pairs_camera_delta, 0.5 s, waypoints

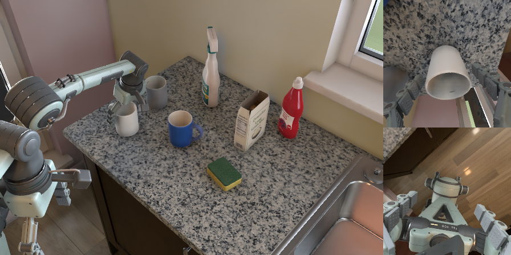R -254 194 718, 0 72 70, -7 70 -71, 116. L -210 -40 1241, -23 53 82, -67 52 -53, 101. Camera 1781, 0 -72 -70

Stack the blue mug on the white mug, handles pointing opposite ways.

R: position x=-1 y=+0 z=-1 rotation rx=+0.0 ry=+0.1 rz=+0.0 | L: position x=+72 y=-29 z=-58 rotation rx=-3.8 ry=+1.1 rz=-7.8
